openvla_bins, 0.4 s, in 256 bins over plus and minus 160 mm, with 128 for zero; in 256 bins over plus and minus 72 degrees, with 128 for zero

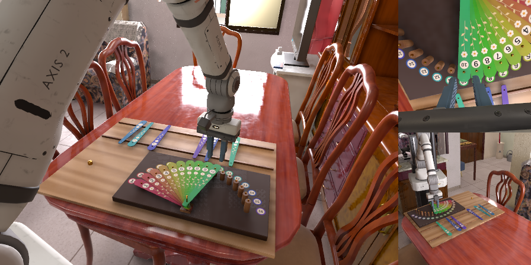R 50 66 699, -4 86 51, -91 -24 35, 27. Base. Camera 513, 3 -86 -51

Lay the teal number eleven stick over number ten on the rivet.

171 98 198 128 117 121 62 128 128 128
